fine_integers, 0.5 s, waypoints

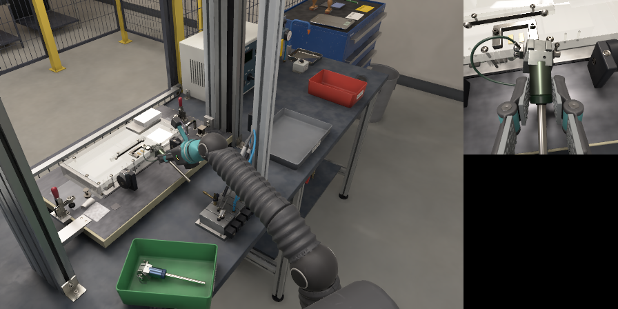R 677 389 963, 63 55 -55, 63 -77 -5, 23. Camera -245 358 1687, 77 -15 -62, -18 -98 1
67650,38875,96349,-23491,-8005,-12401,2297

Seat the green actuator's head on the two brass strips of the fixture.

69149,43333,98414,-22382,-10570,-14977,2
